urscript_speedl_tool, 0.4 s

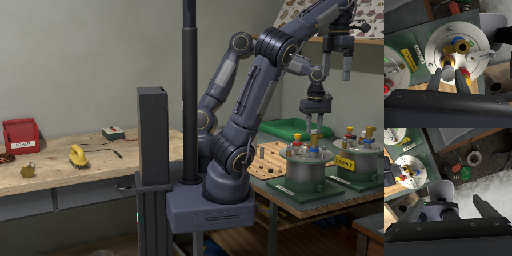R 455 160 1313, 0 100 0, 20 0 -98, 110. L 476 410 1570, 0 100 1, -99 0 -12, 30. Base. Camera 655, 0 25 97, 100 1 0

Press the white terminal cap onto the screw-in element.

speedl(in_tool([-0.001, 0.000, 0.000, 0.00, 0.00, 0.00]), a=5) # right
rq_move(0) # right
speedl(in_tool([0.005, -0.002, 0.029, 0.00, 0.00, 0.00]), a=5) # left
rq_move(254) # left
set_base([0.000, 0.000, 0.000])
